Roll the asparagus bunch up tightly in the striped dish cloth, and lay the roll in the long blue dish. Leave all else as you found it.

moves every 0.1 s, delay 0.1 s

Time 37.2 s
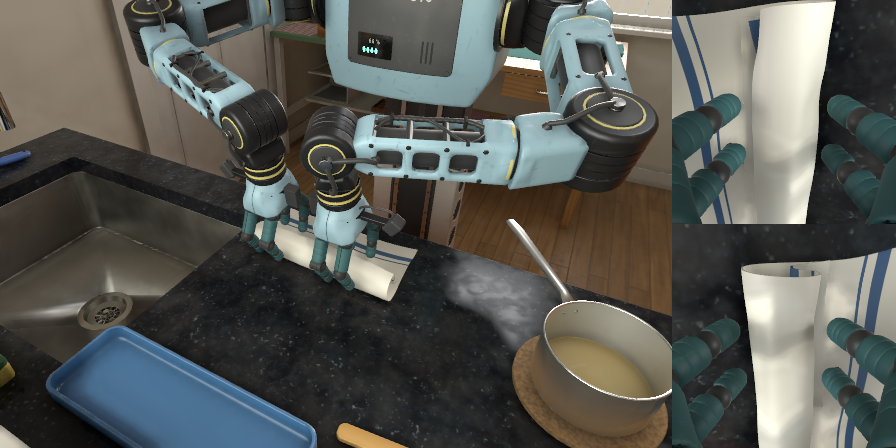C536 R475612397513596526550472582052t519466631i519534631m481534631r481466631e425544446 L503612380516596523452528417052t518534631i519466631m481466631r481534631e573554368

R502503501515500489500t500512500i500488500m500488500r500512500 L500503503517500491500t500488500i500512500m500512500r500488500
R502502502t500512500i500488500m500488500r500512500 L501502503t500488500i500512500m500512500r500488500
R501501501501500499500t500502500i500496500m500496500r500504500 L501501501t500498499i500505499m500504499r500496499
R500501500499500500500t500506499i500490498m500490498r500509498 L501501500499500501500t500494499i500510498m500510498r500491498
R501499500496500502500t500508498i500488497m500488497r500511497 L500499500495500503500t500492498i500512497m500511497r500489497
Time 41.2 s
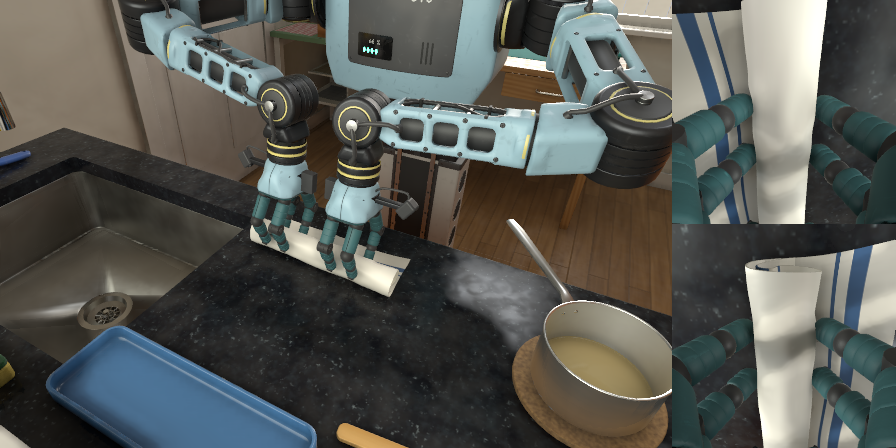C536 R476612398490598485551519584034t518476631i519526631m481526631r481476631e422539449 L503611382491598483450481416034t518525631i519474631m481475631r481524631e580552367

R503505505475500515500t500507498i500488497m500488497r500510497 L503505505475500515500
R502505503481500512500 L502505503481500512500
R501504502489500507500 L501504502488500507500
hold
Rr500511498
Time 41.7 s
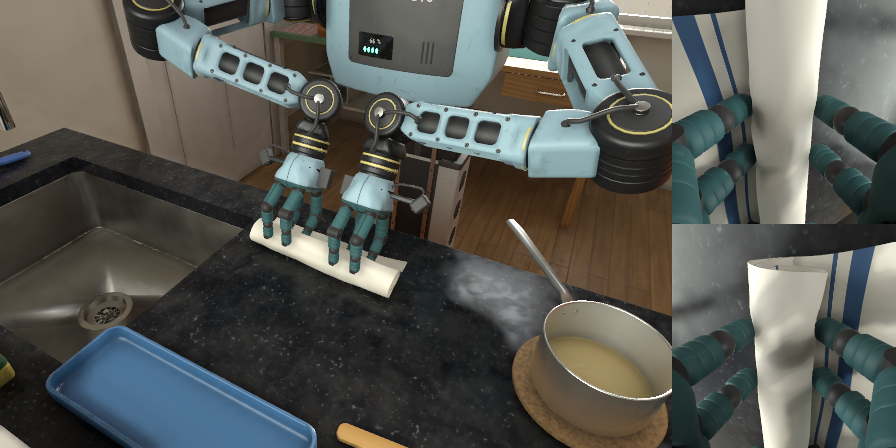C536 R477612399473585455544552573034t518475631i519526631m481526631r481475631e424541447 L504612383473585454457447427035t518525631i519474631m481475631r481524631e582555368

hold
hold
hold
R499501498t500505499i500490498m500490498r500509498 L499500498501500499500t500494499i500510498m500509498r500491498
R499499497502500499500t500499500i500497499m500497499r500502499 L498499497504500498500t501500500i500503499m500502499r500499499
R498497497509500495500t500493501i500505500m500505500r500494501 L498497496510500493500t500507500i500495500m500494500r500507500
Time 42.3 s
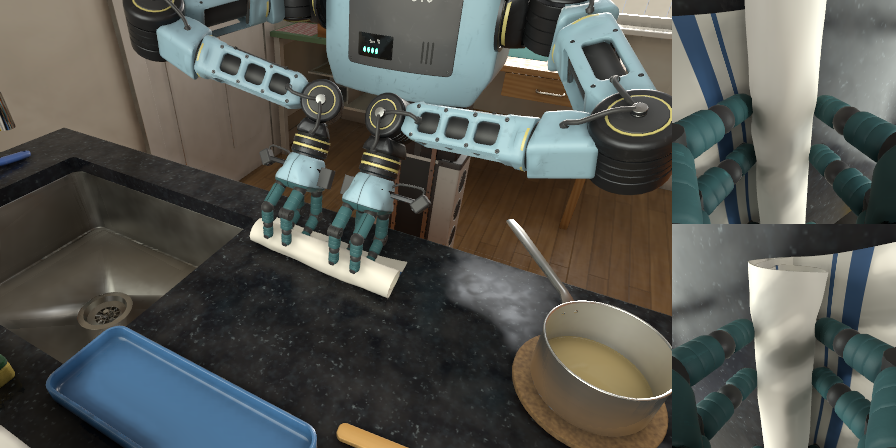C536 R477612399473585455544552573035t519475631i519526631m481526631r481475631e424540447 L504612383473585455456447427035t518525631i519474631m481475631r481524631e582555368

R497495497519500490500t500491501i500508500m500508500r500491501 L498495496519500488500t500509500i500492500m500491500r500509500
R496494496532500482500i500509500m500509500r500491500 L498494495531500480500t500508500i500491500m500491500r500509500
R496494494542501475500i500505500m500505500r500495500 L497494494541500474500t500504500i500495500m500495500r500505500
R496498492549501469500 L494497493549499471500
R497502491550501467500 L493501493552499470500
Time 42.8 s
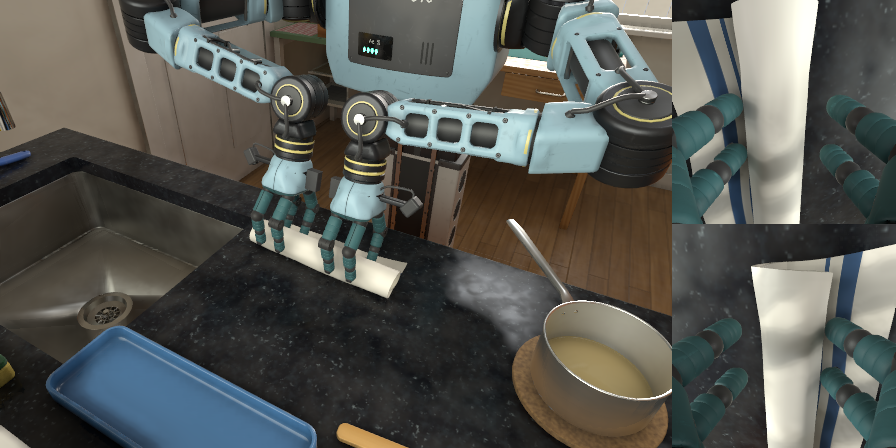C536 R476611398489598487551517585051t519466632i519534631m481534631r481466631e422538449 L503612381493599485449484416052t519534631i519466631m481466631r481534631e580552367

R499504493541501471500 L495504496544500476500
R501504497528501479500t500506500i500494500m500494500r500506500 L498504500531500484500t500494500i500506500m500506500r500494500
R502503501515500489500t500512500i500488500m500488500r500512500 L500503503516500492500t500488500i500512500m500512500r500488500
R502502502t500512500i500488500m500488500r500512500 L501502503506500496500t500488500i500512500m500512500r500488500
R501502502t500504499i500494499m500494499r500506499 L501502501t500498500i500505499m500504500r500496500
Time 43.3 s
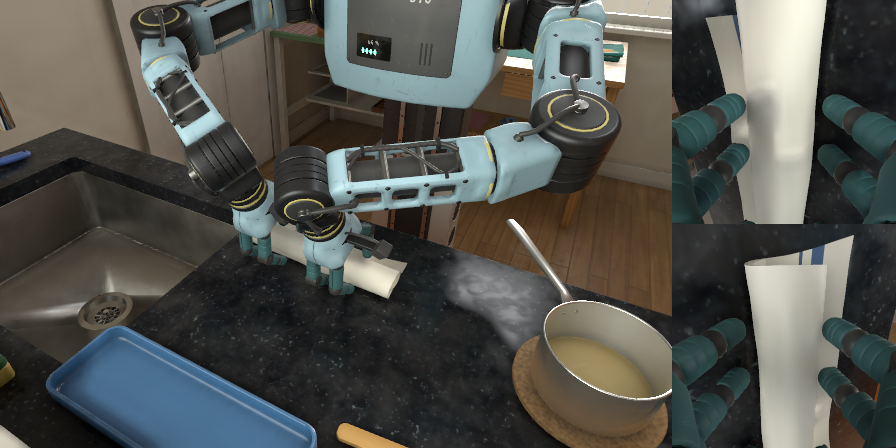C536 R475613397525587542545451574037t519474632i519527631m481527631r481473632e430547441 L502613381525587543455550426038t519526631i519473631m481472631r481527631e563555371

R500502500t500508497i500488497m500488497r500511497 L501502499499500500500t500494499i500511498m500510498r500490498
R500500500496500502500t500509497i500486496m500486496r500512496 L500500500496500503500t500493498i500513497m500512497r500488497
R501498501491500506500i500487497m500487497 L501498501491500506500
R501496503484500510500r500511497e486484512 L502496502483499510500e522490491
R502494504477500514500 L503495503477499513500
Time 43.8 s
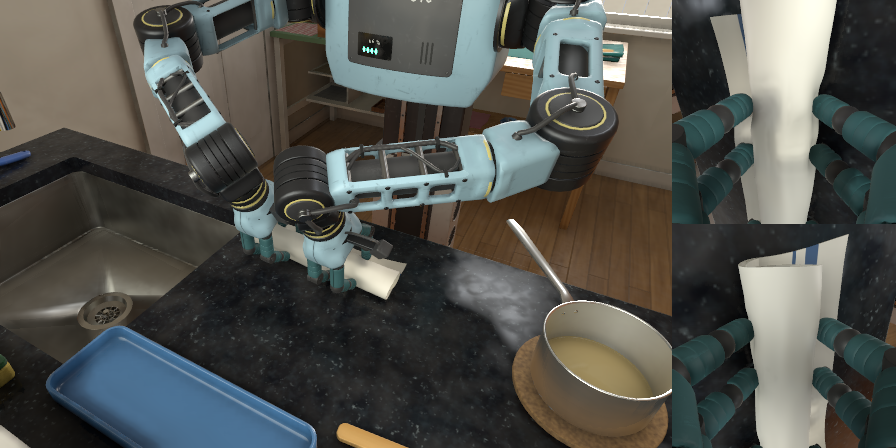C536 R476613397523589539546454576035t519475631i519526631m481526631r481475631e429546442 L502613381524589540454546424035t519524631i519474631m481474631r481525631e564555370

R503495506472500517500 L504495505472500517500
R503496507469500520500 L505496506469500519500
R504497507467500521500 L505497506466500521500
R504499507466500521500 L505500506466500521500
R504502507467500519500 L504502506467500520500
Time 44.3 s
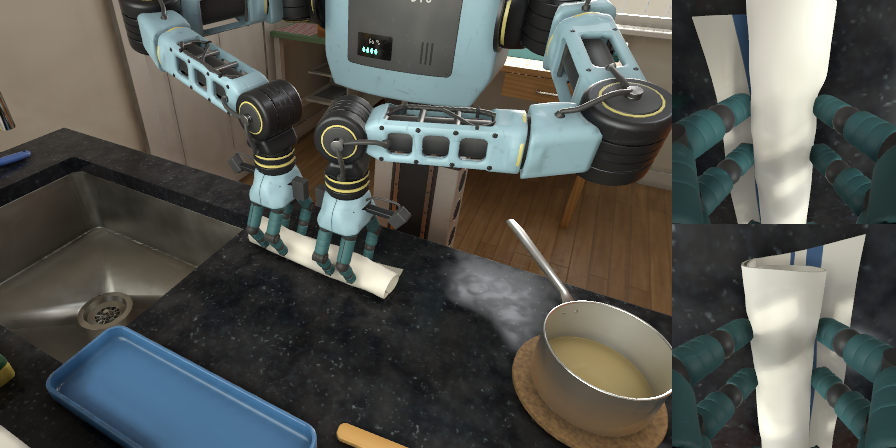C536 R476612397498600500552501586035t518475631i519526631m481525631r481475631e423538448 L503612381500600499448500414035t518525631i519474632m481474631r481525631e577551367

R503504507469500518500 L504503506470500519500
R503503505474500515500 L503503505475500516500
R503503504480499512500i500488497 L502503504481500513500i500512497
R502501502t500505499i500493498m500493498r500507498 L501501502t500497499i500507497m500506498r500494498
R501499501497500502500t500497500i500502500m500502500r500498500 L501499501497500502500t500504500i500499499m500498500r500502500
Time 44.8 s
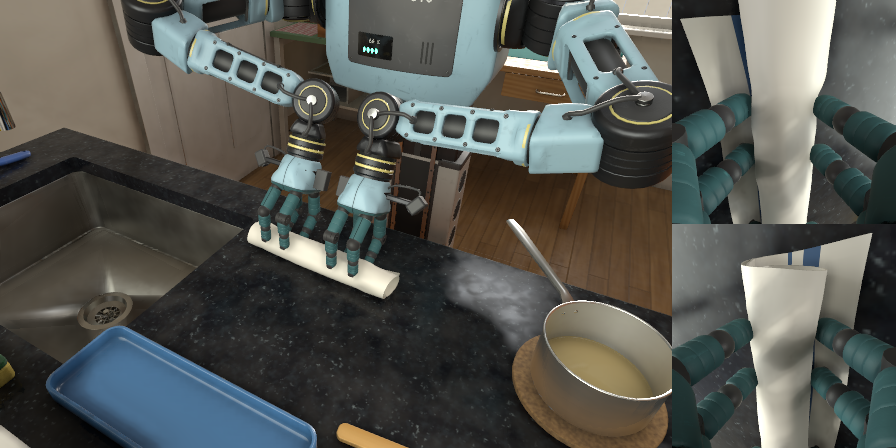C536 R476613398475588459545548575035t519475631i519525631m481525631r481475631e424538447 L503613382476588459454453425035t518525631i519474632m481474631r481525631e582552367

R500496500507500495500t500492500i500508500m500508500r500492500 L500496499507499495500t500508500i500493500m500492500r500508500
R498494499518500489500t500492500i500509500m500509500r500492500 L499494498517499489500t500509500i500491500m500491500r500509500
R496493497531500482500i500507500r500493500 L498493496530500481500r500507500
R495494494542501475500i500503500r500497500 L496494494542500474500t500502500i500496500m500497500r500503500
R496497491548501469500m500501500 L494498492550500471500i500499500
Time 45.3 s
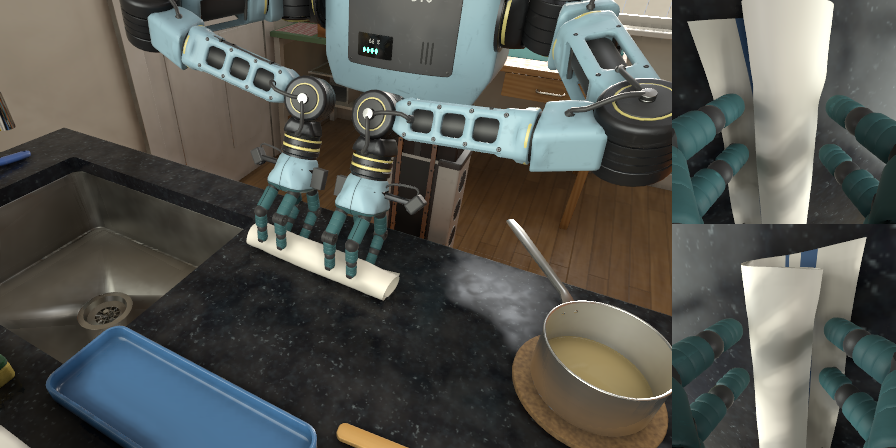C536 R476612399482595474548532581050t519467631i519533631m481533631r481467631e422537448 L504612382485595472451468419051t518534631i519467631m481467631r481533631e581551366

R497502490549501467500 L493502493552499471500
R500504493541501471500 L495504497543499476500
R502504497529500479500t500506500i500494500m500494500r500506500 L497504501531500483500t500494500i500506500m500506500r500494500
R502503501515500489500t500512500i500488500m500488500r500512500 L500503503517500491500t500488500i500512500m500512500r500488500
R502502502506500496500t500512500i500488500m500488500r500512500 L501502503t500488500i500512500m500512500r500488500
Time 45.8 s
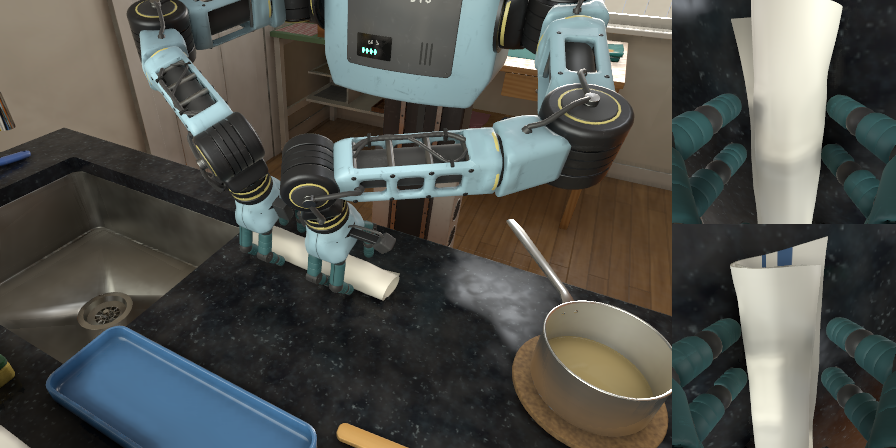C536 R475613396522590538547456577050t519467631i519533631m481533631r481467631e429544442 L502613380523590538454545423050t518533631i519467631m481467631r481533631e565554369

R501502502t500504499i500494499m500494499r500506499 L501501501t500497500i500505499m500505499r500495499
Rt500507498i500488497m500488497r500511497 L501501500499500501500t500494498i500511497m500511497r500490497
R500500500496500502500t500508498i500487497m500487497r500512497 L500499500495500503500t500493498i500513497m500512497r500488497
R500497501491500506500 L501497501490500506500i500512497
R501495503484500510500e487483510 L502495502483500510500
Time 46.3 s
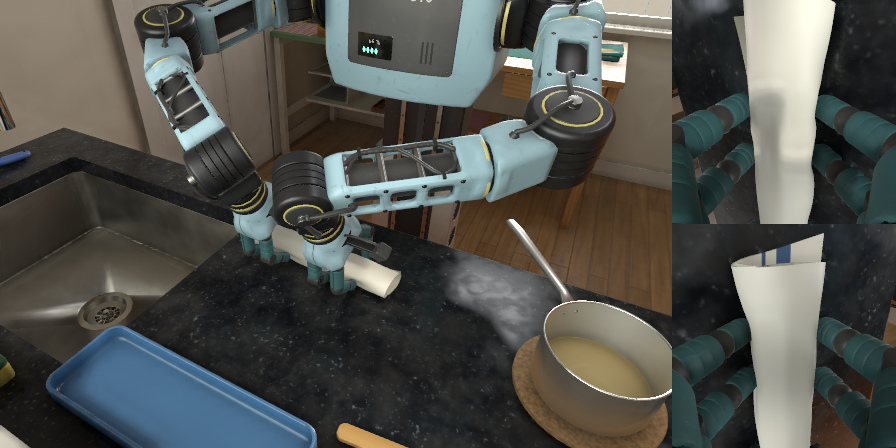C536 R476613397525587542545451575035t519475631i519526631m481526631r481475631e430546441 L502613381525587542455549426035t518525631i519474631m481474631r481525631e563554370

R502494505478500514500 L503494503478500513500r500489497
R503495506472500517500 L504494505472500517500
R504496507468500520500 L504495505469500519500
R504497507466500521500 L505498506467500520500e527491495
R504499507466499521500 L505500506467500521500e522493497
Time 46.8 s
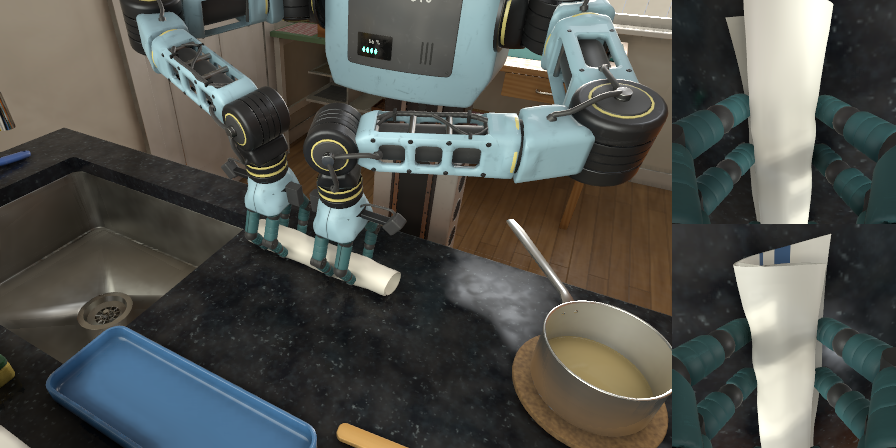C536 R476612397505599510552489585035t519475631i519526632m481526631r481475631e424538447 L502612381506599509449511415035t518525631i519474631m481474631r481525631e575551367

R504502507468499519500 L504502506468500520500
R504504506470499518500 L504503505471500519500
R503504505475500515500 L503503504476500516500
R503503504480500511500i500488497 L502503504482500512500
R502501502t500504499i500493498m500493498r500507498 L501501502t500497499i500507498m500507498r500494498
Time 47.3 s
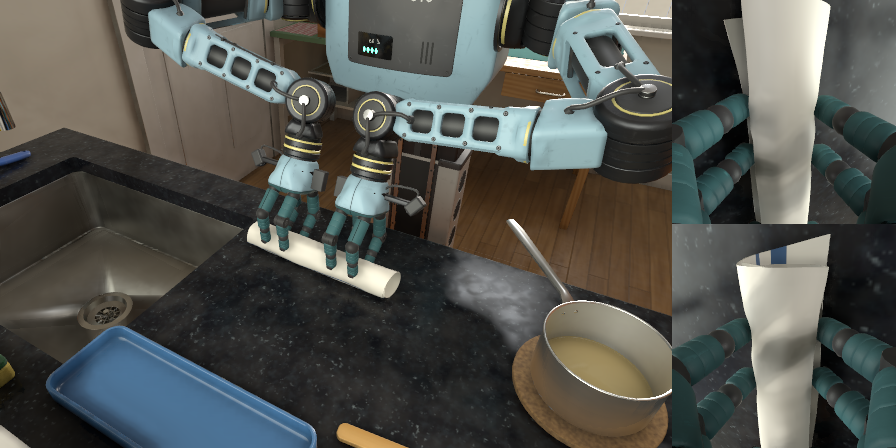C536 R476613398477591464547542578035t519474631i519526632m481526631r481474632e424536447 L503612382478591464453458423035t518525631i519474631m481474631r481525631e581551366

R500499501497499502500t500497499i500502499m500501499r500498499 L500499501497500502500t500504501i500499500m500498500r500502500
R499496500508500496500t500492500i500508500m500507500r500493500 L499497499508500495500t500508501i500493500m500492500r500508500
R498494499518500490500t500492500i500509500m500509500r500492500 L499494498517500489500t500509500i500492500m500491500r500509500
R497493497529500483500m500507500 L498493496529499482500t500506500i500493500
R497494494537500477500t500498500 L497494495538499477500t500502500i500497500m500497500r500503500
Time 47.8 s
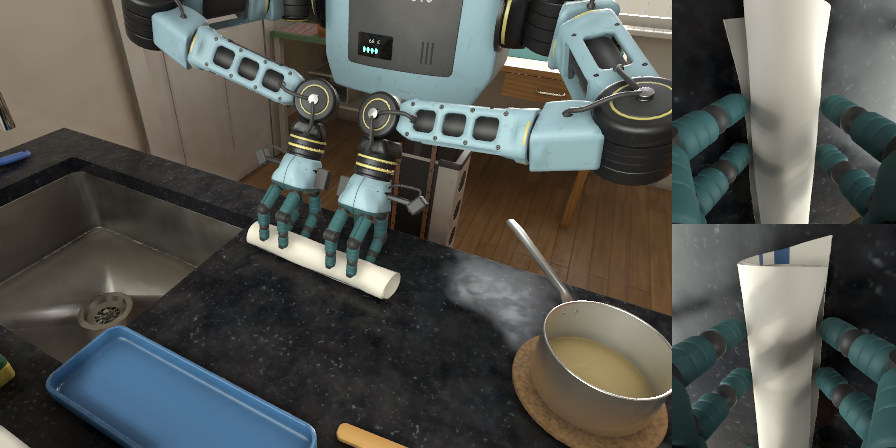C536 R476612399477591464547542578047t519468631i519531631m481531631r481469631e424535447 L503612382479591464453458422047t518532631i519469631m481469631r481531631e581550366

R497497493541501474500i500501500m500501500 L495497495542500475500
R498501493539501474500 L495501495541500477500
R500504495531500478500 L496504498533500482500
R501506499521500484500t500501500i500498500m500498500r500502500 L499506501523500488500t500499500i500501500m500502500r500498500
R502505502511500491500t500505499i500493499m500493499r500507499 L501505503512500493500m500501500r500499500
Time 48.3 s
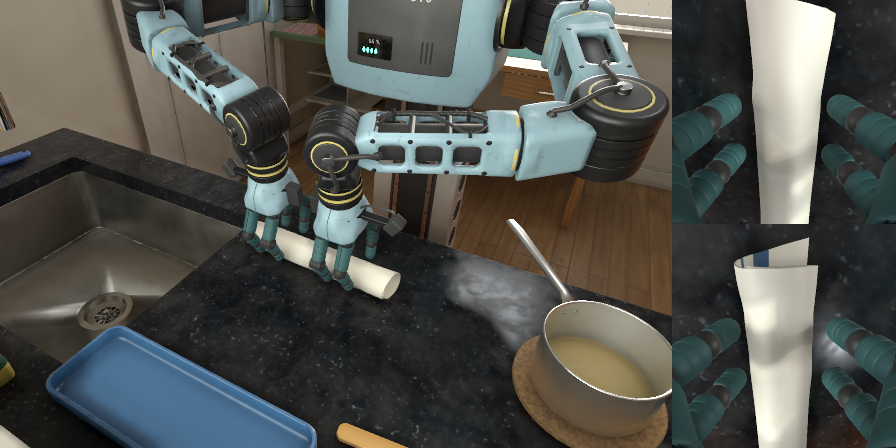C536 R475612397510598519551478583052t519466631i519534631m481534631r481466631e425539445 L502612381512597519450523416052t518534631i519466631m481466631r481534631e572550367

R502504504505500497500t500505500i500495500m500495500r500505500 L502503503t500494500i500506500m500506500r500494500
R501503502t500512500i500489500m500489500r500511500 L501502502t500488500i500512500m500512500r500488500
Rt500503500i500495500m500495500r500505500 L501503501t500494500i500505500m500505500r500495500
R500502499t500506499i500489498m500489498r500511498 L500502500t500495499i500507499m500507499r500493499
R500502499t500507498i500488497m500488497r500511497 L500502499t500492498i500512497m500512497r500489497
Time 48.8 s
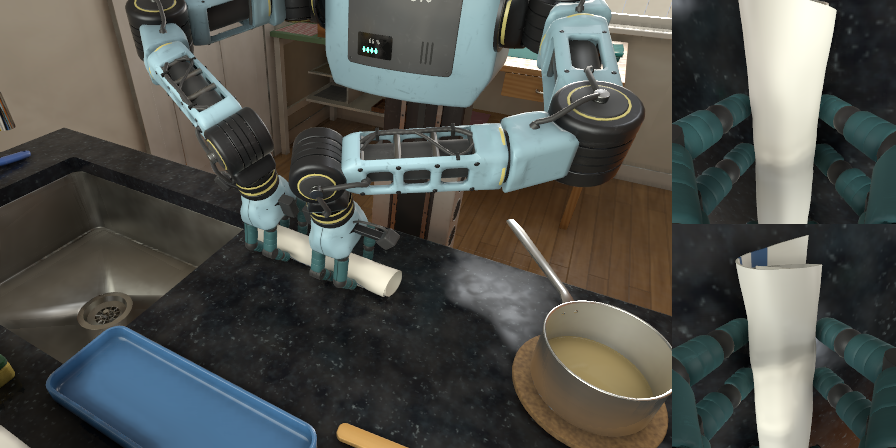C536 R476614398517594530548466580036t519474631i519526631m481527631r481474631e427542444 L503614382518594530452535420036t518526632i519473631m481473631r481526631e569552368

hold
hold
hold
hold
R500502500499500500500t500510498i500482495m500482495r500516495 L500501500500500501500t500490497i500518495m500518495r500485496
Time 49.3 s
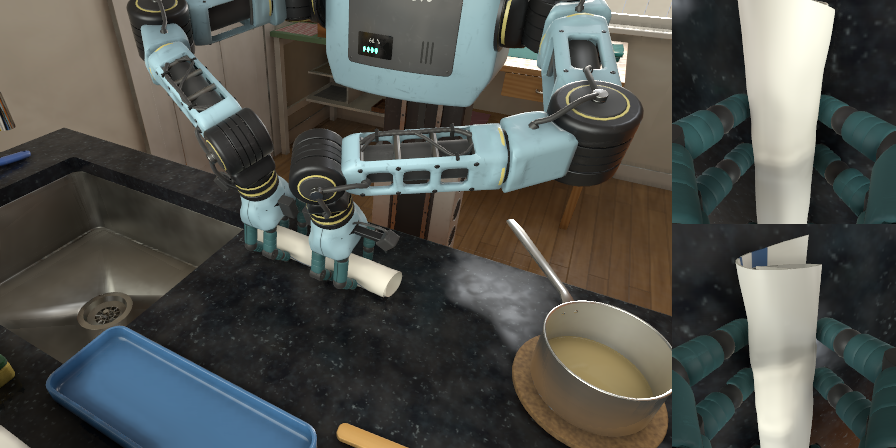C536 R476614397517594530548466580035t519475630i519526631m481526631r481475631e427542443 L503614381518594530452535420034t518524631i519474631m481474631r481524630e568553368

R500500500t500514496i500476492m500476492r500523492 L500500499499500501500t500486495i500524492m500525492r500478493
R499495499496500501500t500514496m500475492 L500494499497500502500t500485495i500525492m500525491r500478492
R498489497494500503500i500474491 L499488497494500504500m500526491
R495482493491500505500t500514496r500523492 L496482492491500506500r500477492
R493478488489500507500e496482503 L493478487489499507500
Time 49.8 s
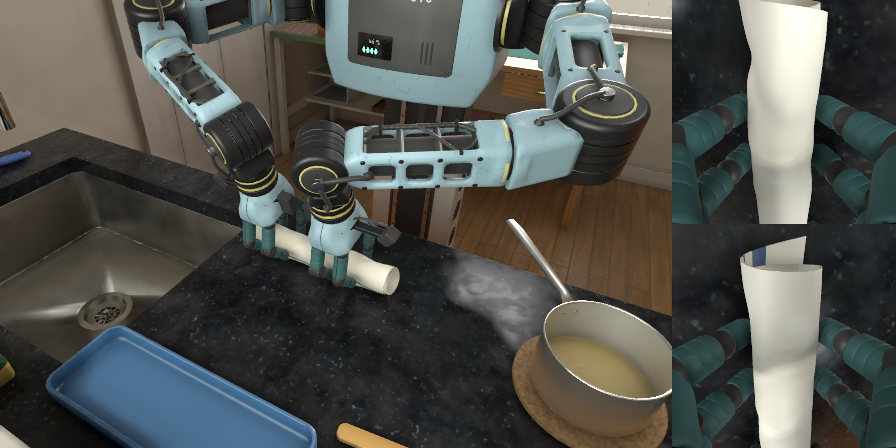C536 R475612396516595525549470582033t519475630i519525631m481525631r481476631e426541444 L502612380515595526451530418033t518524630i519474631m481475631r481525631e570552368

R488479480486499509500e498479501 L489478479486499508500
R484482471484499510500m500476491 L484481472484499509500
R480486466482499511500 L481486466482499510500i500525491
R478490463481499511500t500516495 L479489463481499511500
R478493461481499511500 L479492461480499512500e499488498
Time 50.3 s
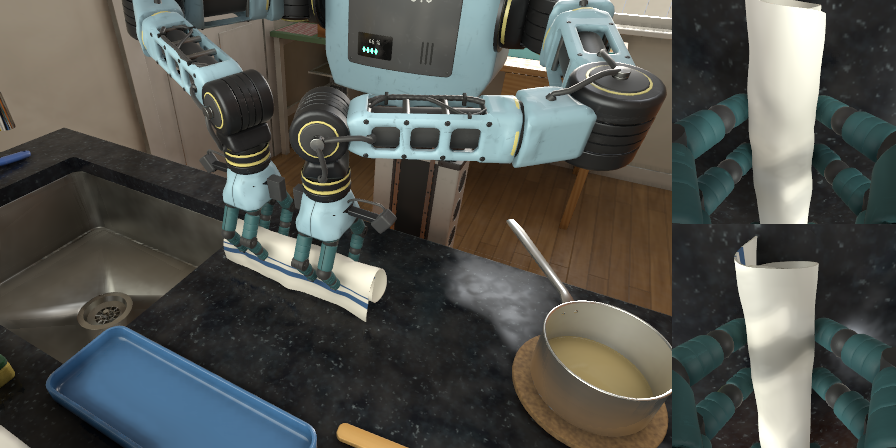C536 R469604384503600503551496586033t519474631i519524631m481525631r481475631e425534445 L495604369503600504450505414033t518523630i519474631m481475631r481524631e570546366

R478495461480499512500 L479494461480499512500e498491499
R477496461480498512500 L479496460480499512500
R476498460481499512500 L479497461479499512500
R477500461481499512500 L479499461479499512500
R477501461480499512500 L478500461479499513500
